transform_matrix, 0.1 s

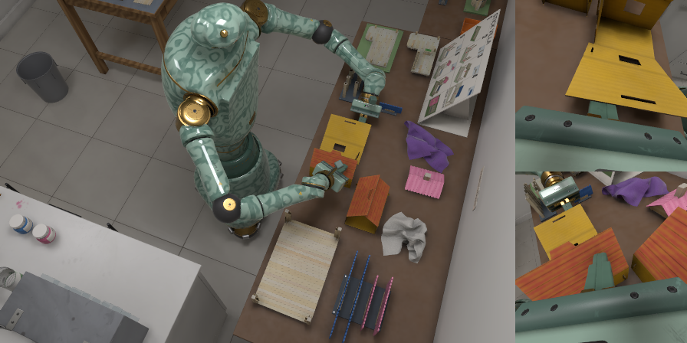R 558 -107 112, 29 79 -54, 94 -35 -1, 0. L 559 110 31, 0 -80 -59, -100 0 0, 0. Base. Camera 678 -881 1510, -25 41 -88, 92 38 -9
right matrix: 0.194 0.937 0.289 0.558 0.502 -0.348 0.792 -0.107 0.843 -0.008 -0.538 0.112; gripper: 0.000
left matrix: 0.002 -1.000 -0.003 0.559 -0.594 0.001 -0.804 0.110 0.804 0.003 -0.594 0.031; gripper: 0.000
base: 0.000 0.000 0.000

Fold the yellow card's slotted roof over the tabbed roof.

right matrix: 0.194 0.937 0.289 0.558 0.503 -0.348 0.791 -0.107 0.842 -0.008 -0.539 0.112
left matrix: 0.002 -1.000 -0.003 0.559 -0.572 0.001 -0.820 0.094 0.820 0.004 -0.572 0.060
